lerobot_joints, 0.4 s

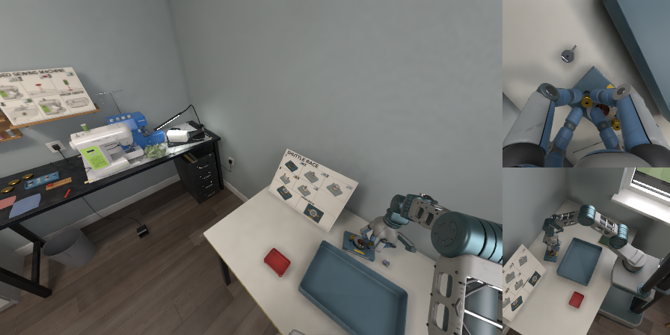R joints 18 -33 47 83 0 49 -87, 662 68 823, 1 0 -100, -21 98 0, 26, tips 0 -22 157, 22 0 157, 0 22 157, -22 0 157. Torso joints 581. Base. Camera 4 221 1565, 58 53 -62, 67 -74 0
{"j1.pos": 18.2, "j2.pos": -33.3, "j3.pos": 47.5, "j4.pos": 83.2, "j5.pos": 0.1, "j6.pos": 49.0, "j7.pos": -86.8, "grip.pos": 16, "thumb_x.pos": 0.0, "thumb_y.pos": -22.3, "thumb_z.pos": 157.1, "index_x.pos": 22.0, "index_y.pos": 0.0, "index_z.pos": 157.2, "middle_x.pos": 0.0, "middle_y.pos": 22.3, "middle_z.pos": 157.2, "ring_x.pos": -21.9, "ring_y.pos": 0.0, "ring_z.pos": 157.1, "t1.pos": 581.2, "forward.pos": 0.0, "left.pos": 0.0, "turn_left.pos": 0.0}

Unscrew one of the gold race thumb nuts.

{"j1.pos": 11.9, "j2.pos": -25.0, "j3.pos": 45.9, "j4.pos": 86.2, "j5.pos": -0.1, "j6.pos": 47.7, "j7.pos": -32.4, "grip.pos": 16, "thumb_x.pos": 0.0, "thumb_y.pos": -21.8, "thumb_z.pos": 157.0, "index_x.pos": 21.4, "index_y.pos": 0.0, "index_z.pos": 157.2, "middle_x.pos": 0.0, "middle_y.pos": 21.9, "middle_z.pos": 157.2, "ring_x.pos": -22.0, "ring_y.pos": 0.0, "ring_z.pos": 157.1, "t1.pos": 581.2, "forward.pos": 0.0, "left.pos": 0.0, "turn_left.pos": 0.0}
